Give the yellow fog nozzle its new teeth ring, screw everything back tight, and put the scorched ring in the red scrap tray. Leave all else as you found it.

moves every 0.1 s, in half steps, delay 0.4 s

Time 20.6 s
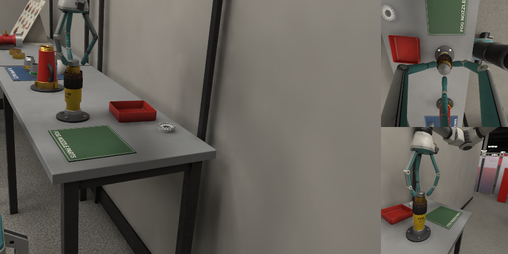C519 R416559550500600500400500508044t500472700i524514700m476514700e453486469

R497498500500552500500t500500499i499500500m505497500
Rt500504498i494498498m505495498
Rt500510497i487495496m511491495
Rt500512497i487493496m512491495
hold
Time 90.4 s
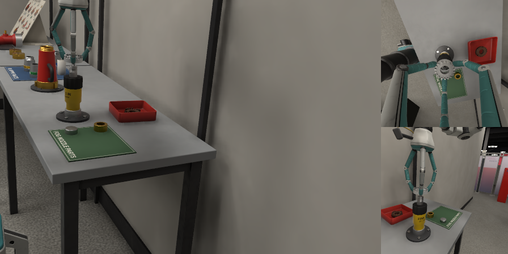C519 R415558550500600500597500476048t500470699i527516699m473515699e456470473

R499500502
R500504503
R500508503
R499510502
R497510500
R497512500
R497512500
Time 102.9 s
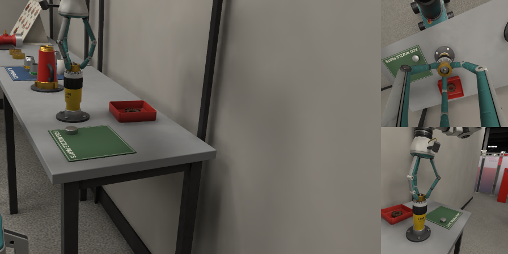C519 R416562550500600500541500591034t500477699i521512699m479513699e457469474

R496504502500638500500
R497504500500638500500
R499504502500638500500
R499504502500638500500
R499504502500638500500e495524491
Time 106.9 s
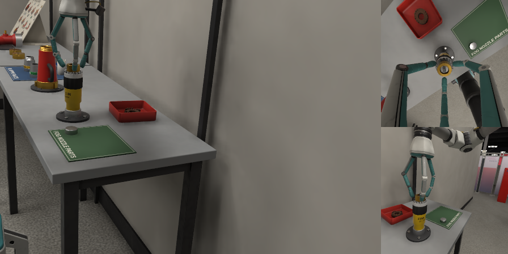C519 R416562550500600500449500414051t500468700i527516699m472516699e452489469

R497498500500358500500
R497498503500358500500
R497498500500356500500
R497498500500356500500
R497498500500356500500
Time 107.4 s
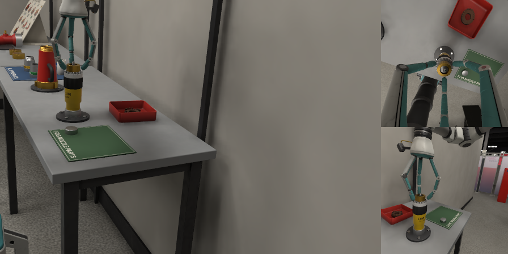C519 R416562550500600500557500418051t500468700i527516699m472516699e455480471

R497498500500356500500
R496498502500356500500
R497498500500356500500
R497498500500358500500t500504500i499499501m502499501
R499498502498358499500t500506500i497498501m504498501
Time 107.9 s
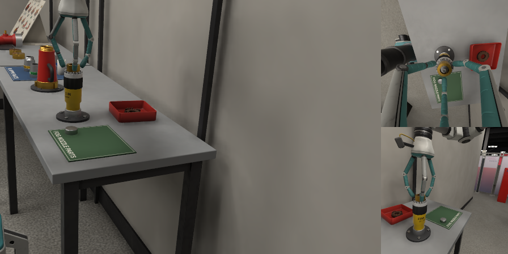C519 R416562550500600500600500497051t500468700i527516699m472516699e456476472

R497498503498358499500t500506499i496498500m504498500
R496498502498356499500t500506500i495497500m505497500
R496498502500364500500t500505500i495497500m505497500
R497498500500402500500t500499500i496497500m505497500e503480500
Rt500499500i495497500m501500500
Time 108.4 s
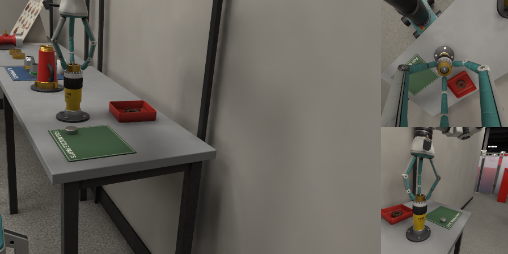C519 R416562550500600500553499585044t500473700i525515700m475514700e456470473

R499498502500480500500t500507498i494496498m507497498
Rt500514497i488492496m513494496
hold
Ri488491496m513493496
R497498503500524500500t500511497
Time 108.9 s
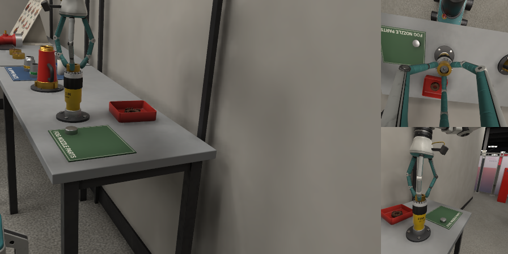C519 R416562550500600501483499598037t500474700i521513700m478512700e457466475

R497498503500566500500i488490495
R497500500500604500500i488491495
R497498500500624500500
R496498502500632500500i486493496m510491496
R496498502500634500500
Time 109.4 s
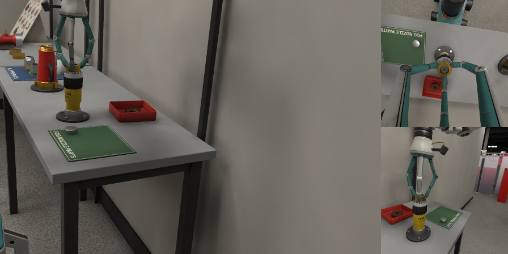C519 R416562550500600500494500600034t500476700i521511700m480512700e457467475

R496498502500634500500
R497498500500634500500
R497498500500634500500
R499498502500636500500e496518492
R497498500500636500500
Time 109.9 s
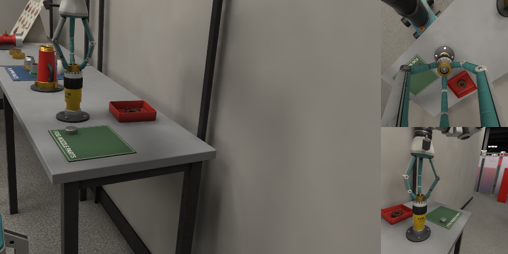C519 R416562550500600500577500564034t500476700i520512700m479512699e456471473

R499498502500636500500
R497498500500634500500
R497498500500634500500
R497498500500634500500
R497498500498636499500
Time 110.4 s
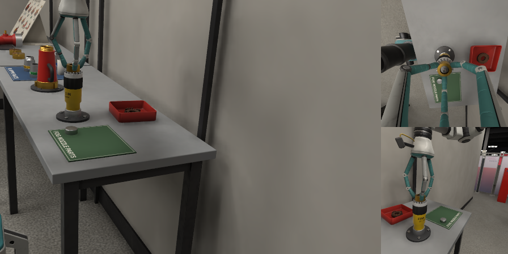C519 R416562550500600500598500482034t500477699i520512700m479512699e456475472

R497498500498636499500
R496500502498634499500
R497498500500634500500
R497498500500634500500
R497498500501636498500
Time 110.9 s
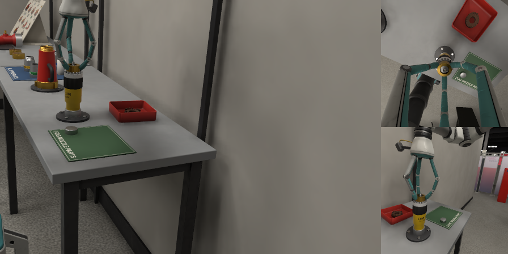C519 R416563550500600500540500408034t500476700i520512700m479512699e454481470

R497498500498636499500
R497500500500634500500
R497498500500634500500
R497498500500634500500e488530493
R497498500500634500500
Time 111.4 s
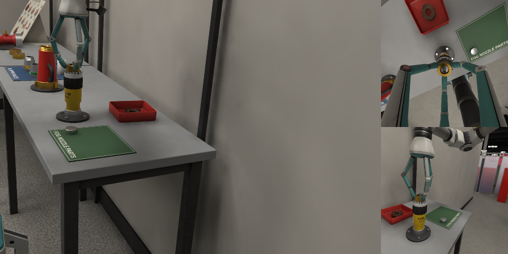C519 R416563550500600500446500416034t500476699i520512700m479512699e452488469

R496498502500634500500
R496498502500636500500
R496498502500636500500
R497498500500636500500i487491495m510490496
R497500500500610500500t500506499i493496498m505495499
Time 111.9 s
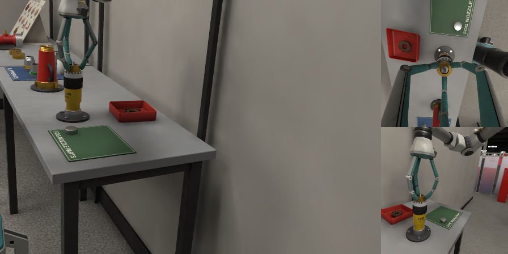C519 R416563550500600500400500497034t500477699i520512700m479512699e450495468

R497498500500566500500t500501500i500501500m501500500
R499498502498526499500t500499500i501501500m500501500
R499498502498504499500t500498500i501501500m499501500
R497500503500472500500t500498500i502501500m498500500
R496498502500428500500t500497500i502501500m497501500
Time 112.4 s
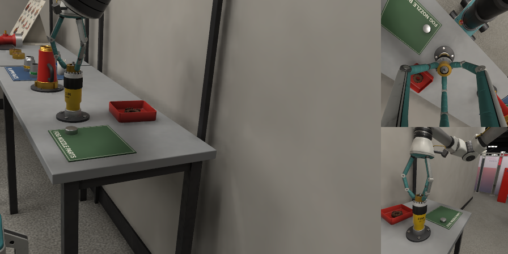C519 R416563550500600500437499577035t500476700i520512700m479512700e445503467

R497498500500388500500t500494500i505503500m495503500
R497498500500366500500
R497498500500360500500
R497498500500358500500
R499498502500358500500
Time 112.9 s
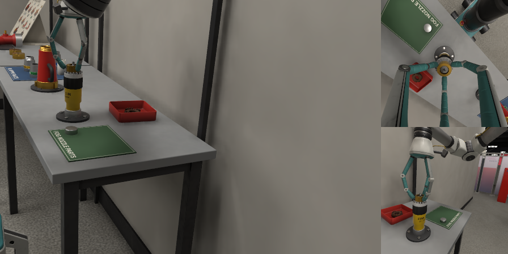C519 R415563550500600500424500565042t500472700i524514700m476514700e446503467

R499498502500356500500e519454503
R497498500500356500500
R497498500500356500500
R497498500500358500500
R497498500500358500500
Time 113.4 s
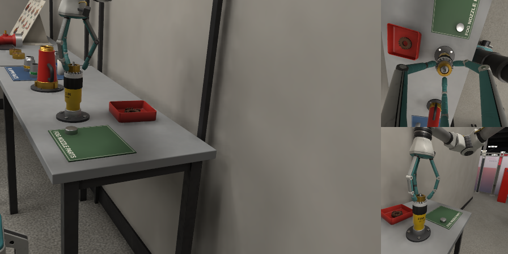C519 R416563550500600500405500470051t500468700i528516700m473516700e450495468

R497498500500356500500
R497498500500356500500
R497498500500356500500
R499498502500358500500
R497498503500358500500
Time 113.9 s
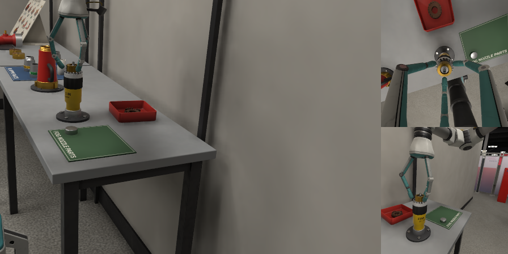C519 R416563550500600500488500401051t500468700i528516700m473516700e453485470

R499498502500356500500
R497498500500356500500
R497498500500356500500
R497498500500356500500e507468501
R497498500500356500500
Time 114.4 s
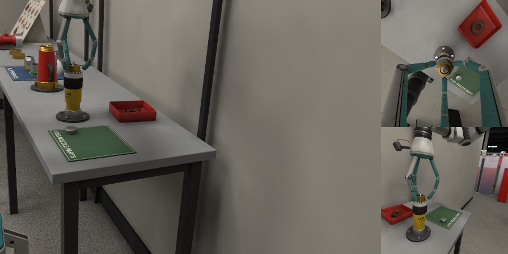C519 R416563550500600500573500431051t500468700i528516700m473516700e455480471

R497498500500358500500
R496498502500358500500
R497498500500356500500t500506500i495497500m505497500
R499498502500356500500
R497498500498356499500t500506500i495497500m505497500
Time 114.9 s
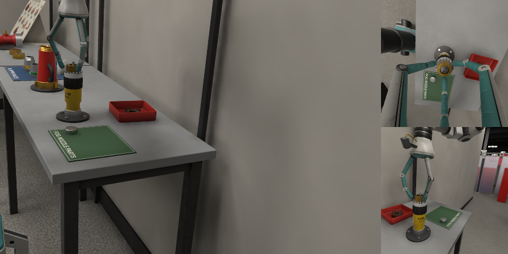C519 R416563550500600500592500538051t500468700i528516700m473516700e456472473

R497498503500356500500t500506500i495497500m505497500
R496498502498382499500t500506500i495497500m505497500
R499498502500426500500t500500499i495497500m501499500
Rt500505498i495496498m506497498
Rt500511497i489493496m513494496
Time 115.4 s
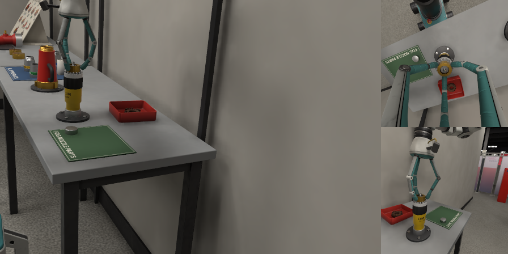C519 R416563550500600500514500599037t500475700i522513700m478513700e457468475

R497498500t500515496i485490494m517492494
Rt500512497i488492496m513494496
R496498502500506500500i487491495m513493496
R496498502500542500500
R497498500500584500500m514493495
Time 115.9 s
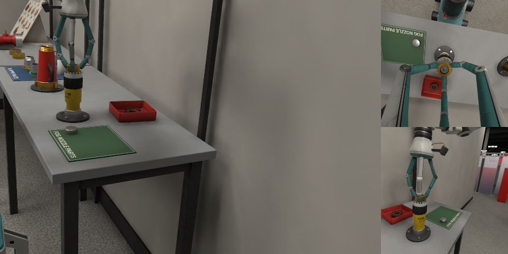C519 R416563550500600500481500598034t500476699i520512700m480511700e457466475

R497498500500618500500t500512497i486491495m514492495e499512492
R497498500500630500500m514491495
R496498502500634500500i484491495
R496498502500634500500
R496498502500636500500t500513496i484491494m514490495
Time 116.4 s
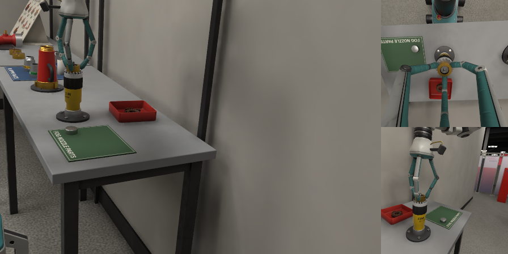C519 R416563550500600500510500600034t500477699i521512700m481512699e457467475

R496498502500636500500
R496498502500634500500t500514496i483490494m516490494
R497498500500634500500i482489494m516489494
R497498500500634500500t500514496m517488494
R497498500500636500500
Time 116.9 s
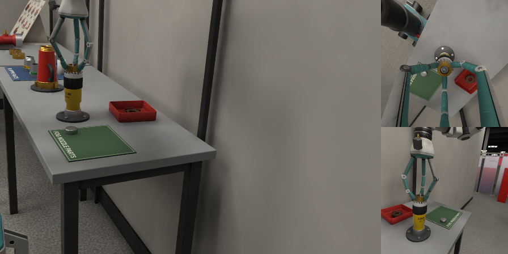C519 R416563550500600500592500539033t500477699i520512699m480512699e456472473

R497498500500636500500
R497498500498636499500
R496498502498634499500
R497498500500634500500e494522492
R497498500500634500500
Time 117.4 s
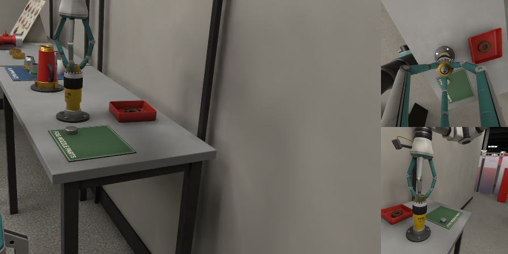C519 R416563550500600500584501446033t500477699i520512699m480512699e455478471

R497498500500636500500
R496498502500636500500
R497498500500636500500i481490493
R497498500498634499500
R497498500498634499500
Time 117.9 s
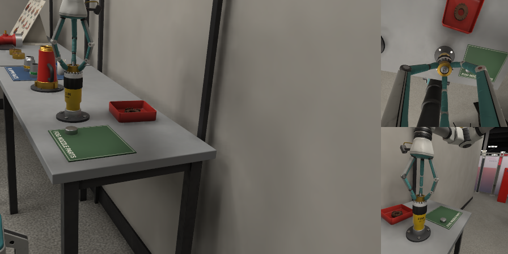C519 R415563550500600500502500400033t500477699i521511700m481512699e454484470

R496498502498634499500
R497498500500634500500
R497498500500636500500
R497498500500636500500
R497498500500636500500
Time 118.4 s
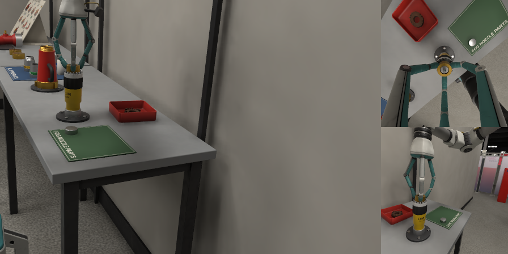C519 R416563550500600500424500435033t500477699i520512699m480511699e452489469

R497498500500634500500
R497498500498634499500
R496498502498626499500t500511498i486492496m513491496
R497498500498590499500t500504499i495497499m504497499
R497498500500546500500t500499500i501500500m499500500
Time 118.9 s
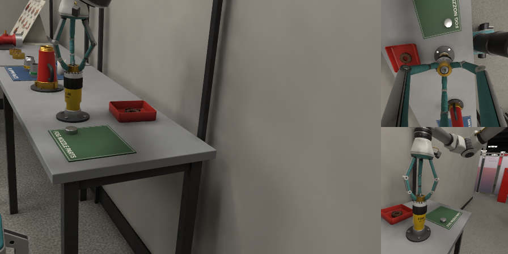C519 R416563550499600500407499536033t500477699i520512699m480511699e448499467

R497498500500514500500t500499500i501501500m499501500
R497498500500492500500t500498500i501501500m499501500
R496498502500450500500t500498500i502501500m498501500e513476497
R496498502500406500500t500495500i505503500m495503500
R499498502500374500500t500495500i505503500m495503500
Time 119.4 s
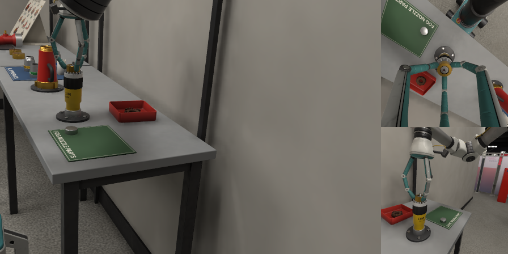C519 R416563550500600500441500581036t500475699i521512700m479512700e445504467

R499498502500362500500t500496500
R500498500500358500500
R497498500500358500500t500499500
R497498500500358500500
R497498500500356500500
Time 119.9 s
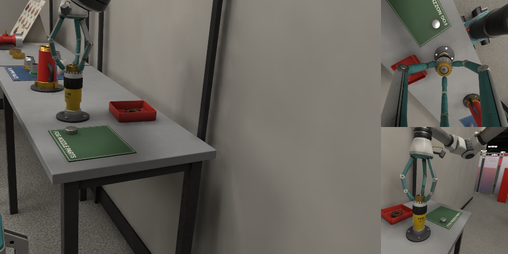C519 R415563550500600500409500541048t500470699i526516700m473516700e447500468

R497498500500356500500
R497498500500356500500
R496498502500358500500
R499498502500358500500
R497498500500356500500
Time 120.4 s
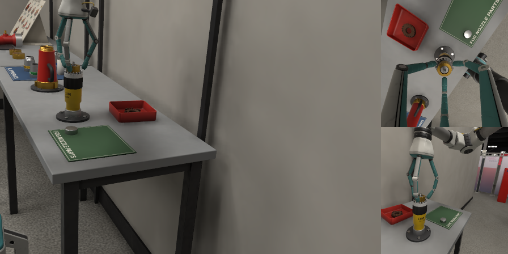C519 R416563550500600500418500442050t500468699i527516700m473516700e451492469

R499498502500356500500
R497498500500356500500
R497498500500356500500
R497498500500356500500e510464501
R497498500500358500500
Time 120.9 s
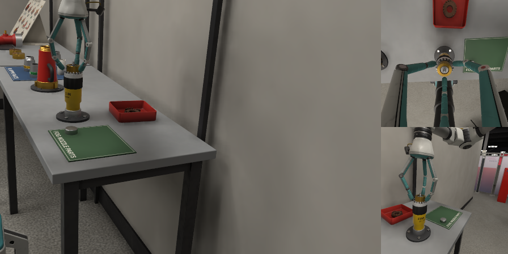C519 R416563550500600500509500400050t500468699i527516700m473516700e453484470

R499498502500358500500
R496498502500358500500
R499498502500356500500
R497498500500356500500
R497498500500356500500
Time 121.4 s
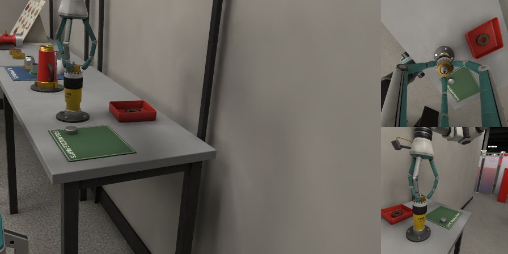C519 R416563550500600500590500457050t500468699i527516700m473516700e455477472

R496498502498356499500t500503500i497498500m503498500
R497498503498356499500t500505500i495497500m505497500
R497498500498356499500t500505500m505497500
R497498500500358500500t500505500i495497500m505497500
R497498500500364500500t500505500i495497500m505497500
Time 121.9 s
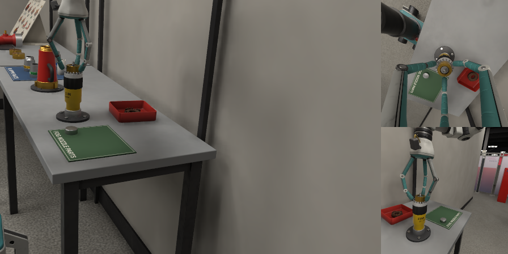C519 R416563550500600501583500556050t500468699i527516700m473516700e456472473

R497498500500402500500t500505500i495497500m501499500
Rt500503499i495496498m507497498
Rt500508497i490493495m513494495
Rt500513495i483489493m520490493
Rt500513496
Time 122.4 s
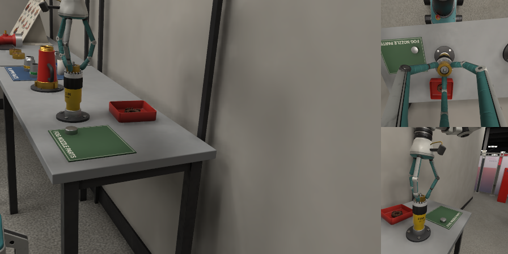C519 R416563550500600501496499600036t500476700i521513700m478512700e457467475

hold
R497498500500522500500
R497498500500564500500
R497498500500602500500e498510496
R496498502500626500500
R496498502500632500500
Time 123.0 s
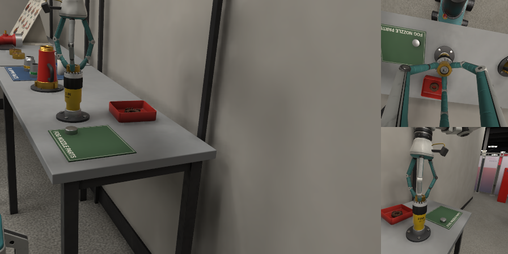C519 R416563550500600500482500598033t500477699i520512699m480511699e457466475

R496498502500634500500
R497498500500634500500
R497498500500634500500i482491494m517489494
R497498500500636500500
R497498500500636500500
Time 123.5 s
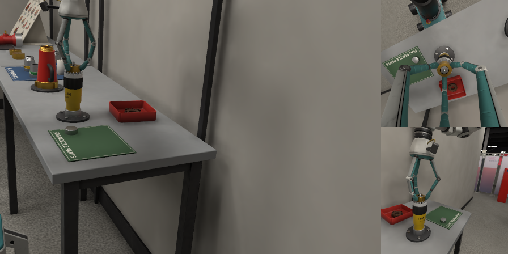C519 R416563550500600500546500589033t500477699i520511699m480512699e457469474

R497498500500636500500
R497498500500634500500
R497498500500634500500e496520489
R497498500500634500500
R496498502500634500500
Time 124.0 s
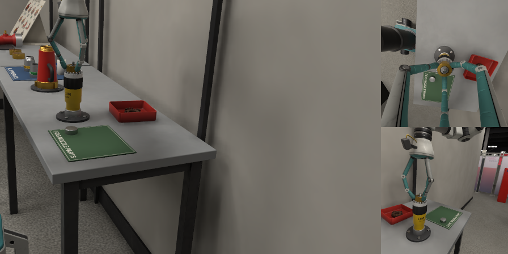C519 R416563550500600500599500511033t500477699i520512699m480512699e456474473

R496498502500634500500
R497498500500636500500m516488494
R497498500501636498500
R497498500501636498500
R496498502500634500500
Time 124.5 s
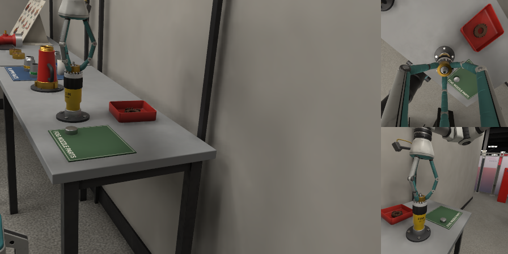C519 R416563550500600500557500418033t500477699i520512699m480512699e454480471

R496498502500634500500
R496498502500634500500
R496498502500634500500
R496498502500634500500
R497498500500634500500e488530493
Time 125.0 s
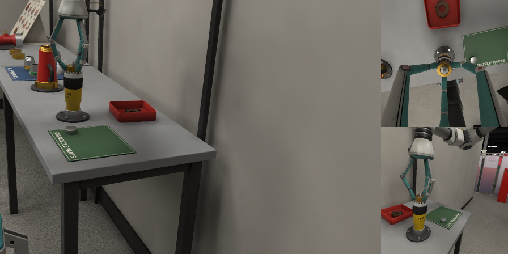C519 R416564550500600500464500407033t500477699i520512699m480511699e452487469

R499498502498634499500
R499498502500636500500
R497498500500636500500
R497498500500636500500
R497498500500634500500
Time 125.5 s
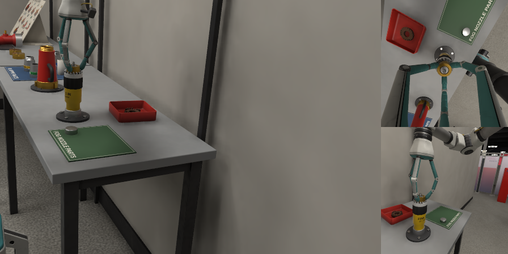C519 R416564550500600500405500468033t500477699i520512699m480511699e450493468

R499498502500610500500t500506498i491495497m509494497
Rt500501500i500500501m501500500
Rt500499500i501501500m499501500
R497498500498504499500t500499500i501501500m498501500
R496498502498474499500t500498500i501501499m498500500
